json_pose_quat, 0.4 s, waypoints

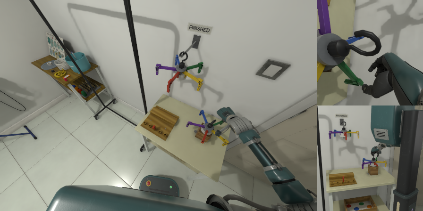R 546 -378 167, 33 -48 -81, 87 50 5, 23, tips 15 20 125, 15 73 125, 6 43 74, -10 40 66, -22 39 59. Base. Camera 125 4 788, 60 8 -80, 13 -99 0
{"arm": {"position": [0.546, -0.378, 0.167], "rotation": [0.277, 0.485, 0.819, -0.131], "gripper": 0.023, "thumb": [0.015, 0.020, 0.125], "index": [0.015, 0.073, 0.125], "middle": [0.006, 0.043, 0.074], "ring": [-0.010, 0.040, 0.066], "little": [-0.022, 0.039, 0.059]}, "base": [0.000, 0.000, 0.000]}

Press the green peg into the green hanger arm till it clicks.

{"arm": {"position": [0.559, -0.370, 0.167], "rotation": [0.275, 0.485, 0.819, -0.135], "index": [0.014, 0.073, 0.125], "middle": [0.006, 0.044, 0.074], "little": [-0.021, 0.039, 0.059]}}
